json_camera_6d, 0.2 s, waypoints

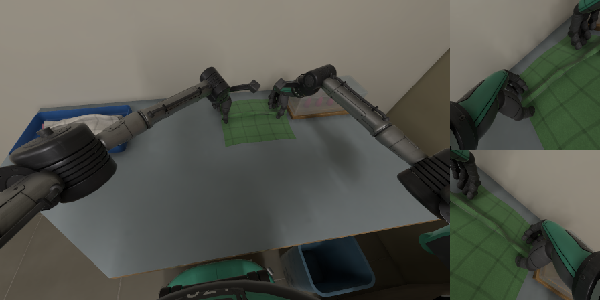R 190 -152 689, -9 62 78, -27 -77 57, 41, tips 15 17 125, 21 73 125, 4 73 125, -12 73 122, -28 75 109. L 4 -132 670, 7 60 80, -1 80 -60, 41, tips 15 -17 125, 21 -73 125, 4 -74 126, -12 -73 122, -27 -77 110. Base. Head -9 46. Camera 471, 2 -60 -80
{"right": {"position": [0.190, -0.152, 0.689], "rotation": [-0.957, 0.163, -0.239, -0.275, -0.771, 0.574], "gripper": 0.041, "thumb": [0.015, 0.017, 0.125], "index": [0.021, 0.073, 0.125], "middle": [0.004, 0.073, 0.125], "ring": [-0.012, 0.073, 0.122], "little": [-0.028, 0.075, 0.109]}, "left": {"position": [0.004, -0.132, 0.670], "rotation": [0.998, -0.035, -0.060, -0.008, 0.798, -0.603], "gripper": 0.041, "thumb": [0.015, -0.017, 0.125], "index": [0.021, -0.073, 0.125], "middle": [0.004, -0.074, 0.126], "ring": [-0.012, -0.073, 0.122], "little": [-0.027, -0.077, 0.110]}, "base": [0.000, 0.000, 0.000], "head": [-0.150, 0.801]}

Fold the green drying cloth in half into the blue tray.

{"right": {"position": [0.190, -0.153, 0.690], "rotation": [-0.958, 0.161, -0.238, -0.274, -0.763, 0.585], "gripper": 0.027, "thumb": [0.016, 0.025, 0.124], "index": [0.021, 0.069, 0.125], "middle": [0.004, 0.070, 0.125], "ring": [-0.012, 0.073, 0.122], "little": [-0.028, 0.075, 0.109]}, "left": {"position": [0.005, -0.132, 0.671], "rotation": [0.998, -0.037, -0.058, -0.007, 0.792, -0.611], "gripper": 0.035, "thumb": [0.015, -0.021, 0.125], "index": [0.021, -0.072, 0.125], "middle": [0.004, -0.072, 0.126], "ring": [-0.013, -0.072, 0.122], "little": [-0.027, -0.074, 0.110]}, "base": [0.000, 0.000, 0.000], "head": [-0.153, 0.801]}
